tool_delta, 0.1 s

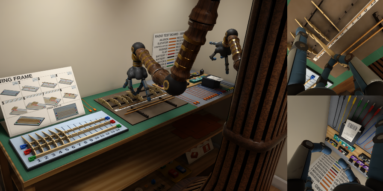R 609 476 1874, -1 76 64, -94 22 -27, 37, tips 0 -29 163, 146 0 157, 0 28 163, -146 0 158. L -14 613 1434, 0 100 1, 75 -1 66, 0, tips 0 7 178, 125 0 174, 0 -9 178, -118 0 176. Base. Camera 1483, 2 40 92, 100 -5 0

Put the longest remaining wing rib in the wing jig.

R500500500500500500501i500500500m500500500r500500500 L489431500501499499500t500471477i505500497m500542463r502500501 B500500500
